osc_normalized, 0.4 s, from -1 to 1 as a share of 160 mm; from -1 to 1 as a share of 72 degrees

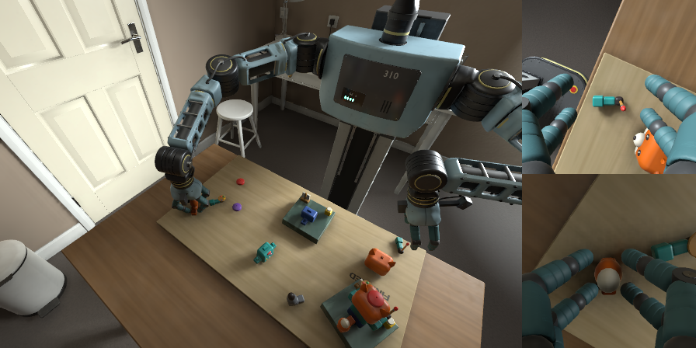R 556 -322 39, -13 -9 -99, -63 78 1, 25, tips 19 -22 130, 19 19 129, -19 19 129, -19 -19 129. L 300 265 103, -14 33 -93, 92 38 0, 64, tips 19 40 131, 19 -40 131, -19 -40 131, -19 40 131. Base. Camera 814 119 650, -58 -41 -71, -58 81 1

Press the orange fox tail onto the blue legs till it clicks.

[-0.003, 0.000, -0.007, 0.000, 0.000, 0.000, 0.40, 0.000, 0.000, 0.000, 0.000, 0.000, 0.000, 0.000, 0.000, 0.000, 0.000, 0.000, 0.000, 0.000, 0.000, 0.000, 0.000, 0.000, 0.000, -0.15, 0.000, 0.000, 0.000, 0.000, 0.000, 0.000, 0.000, 0.000, 0.000, 0.000, 0.000, 0.000, 0.000, 0.000, 0.000]
